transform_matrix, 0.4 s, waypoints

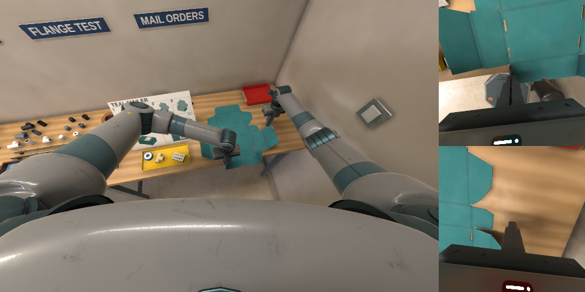R 697 -307 34, -1 0 -100, 21 -98 0, 0. L 419 -27 47, 0 0 -100, 21 -98 0, 2. Base. Head 1 63. Camera 123 1 832, 45 1 -89, 2 -100 0
right matrix: 0.978 0.207 -0.013 0.697 0.206 -0.978 -0.004 -0.307 -0.014 0.001 -1.000 0.034; gripper: 0.000
left matrix: 0.978 0.210 0.002 0.419 0.210 -0.978 -0.002 -0.027 0.001 0.002 -1.000 0.047; gripper: 0.002
base: 0.000 0.000 0.000
head: 0.019 1.095

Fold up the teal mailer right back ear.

right matrix: 0.978 0.207 -0.004 0.683 0.207 -0.978 -0.005 -0.276 -0.005 0.004 -1.000 0.012
left matrix: 0.978 0.211 0.003 0.417 0.211 -0.978 -0.001 -0.027 0.002 0.002 -1.000 0.047; gripper: 0.000
